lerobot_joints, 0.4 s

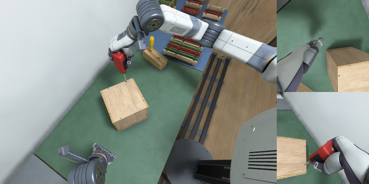R joints 74 31 -52 93 58 -86 27, 631 -110 352, 2 0 -100, 92 40 2, 33, tips 28 24 123, 19 75 125, 4 68 124, -12 67 122, -27 69 109. L joints 53 54 -57 106 80 -72 131, 540 156 200, 10 -88 -46, -20 -47 86, 29, tips 56 -104 74, 27 -143 97, 4 -153 102, -18 -145 97, -39 -120 88. Torso joints 799. Base. Camera 376 175 773, 26 -40 -88, -87 -49 -3
{"right_j1.pos": 74.1, "right_j2.pos": 30.6, "right_j3.pos": -52.1, "right_j4.pos": 93.4, "right_j5.pos": 57.6, "right_j6.pos": -86.1, "right_j7.pos": 26.6, "right_grip.pos": 35, "right_thumb_x.pos": 27.7, "right_thumb_y.pos": 23.5, "right_thumb_z.pos": 123.1, "right_index_x.pos": 19.3, "right_index_y.pos": 75.2, "right_index_z.pos": 124.6, "right_middle_x.pos": 3.7, "right_middle_y.pos": 68.2, "right_middle_z.pos": 124.4, "right_ring_x.pos": -12.3, "right_ring_y.pos": 67.1, "right_ring_z.pos": 121.8, "right_little_x.pos": -27.3, "right_little_y.pos": 69.0, "right_little_z.pos": 109.4, "left_j1.pos": 53.3, "left_j2.pos": 53.6, "left_j3.pos": -56.7, "left_j4.pos": 105.9, "left_j5.pos": 80.1, "left_j6.pos": -71.7, "left_j7.pos": 130.9, "left_grip.pos": 31, "left_thumb_x.pos": 55.7, "left_thumb_y.pos": -103.8, "left_thumb_z.pos": 74.3, "left_index_x.pos": 26.7, "left_index_y.pos": -143.1, "left_index_z.pos": 97.1, "left_middle_x.pos": 4.2, "left_middle_y.pos": -153.4, "left_middle_z.pos": 101.9, "left_ring_x.pos": -17.6, "left_ring_y.pos": -144.7, "left_ring_z.pos": 97.2, "left_little_x.pos": -39.2, "left_little_y.pos": -120.4, "left_little_z.pos": 88.5, "t1.pos": 799.0, "forward.pos": 0.0, "left.pos": 0.0, "turn_left.pos": 0.0}

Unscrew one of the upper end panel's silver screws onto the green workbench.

{"right_j1.pos": 73.2, "right_j2.pos": 30.6, "right_j3.pos": -52.6, "right_j4.pos": 92.7, "right_j5.pos": 57.7, "right_j6.pos": -85.5, "right_j7.pos": 25.7, "right_grip.pos": 19, "right_thumb_x.pos": 19.8, "right_thumb_y.pos": 60.3, "right_thumb_z.pos": 108.2, "right_index_x.pos": 20.8, "right_index_y.pos": 53.6, "right_index_z.pos": 119.6, "right_middle_x.pos": 4.6, "right_middle_y.pos": 56.1, "right_middle_z.pos": 121.0, "right_ring_x.pos": -12.4, "right_ring_y.pos": 67.4, "right_ring_z.pos": 121.8, "right_little_x.pos": -27.3, "right_little_y.pos": 68.9, "right_little_z.pos": 109.3, "left_j1.pos": 53.5, "left_j2.pos": 53.1, "left_j3.pos": -56.8, "left_j4.pos": 105.2, "left_j5.pos": 80.1, "left_j6.pos": -71.9, "left_j7.pos": 130.7, "left_grip.pos": 31, "left_thumb_x.pos": 55.7, "left_thumb_y.pos": -103.8, "left_thumb_z.pos": 74.3, "left_index_x.pos": 26.8, "left_index_y.pos": -142.8, "left_index_z.pos": 96.8, "left_middle_x.pos": 4.8, "left_middle_y.pos": -153.3, "left_middle_z.pos": 102.1, "left_ring_x.pos": -17.3, "left_ring_y.pos": -144.7, "left_ring_z.pos": 97.9, "left_little_x.pos": -40.3, "left_little_y.pos": -122.9, "left_little_z.pos": 85.2, "t1.pos": 798.3, "forward.pos": 0.0, "left.pos": 0.2, "turn_left.pos": 0.0}
